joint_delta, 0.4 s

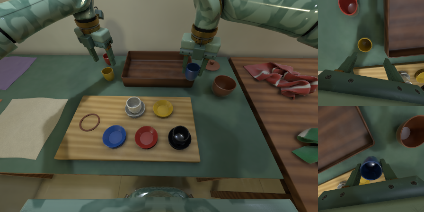R joints 112 28 -93 89 -119 110 -139, 557 -125 130, 0 0 -100, -26 -96 0, 50. L joints 105 31 -85 69 129 -118 57, 632 226 123, 0 0 -100, -35 -94 0, 73. Torso joints 217. Base. Head 0 56. Camera 192 0 437, 56 0 -83, 0 -100 0

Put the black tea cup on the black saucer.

R482431537583485513597496 L469485516428450525427500 B500500500
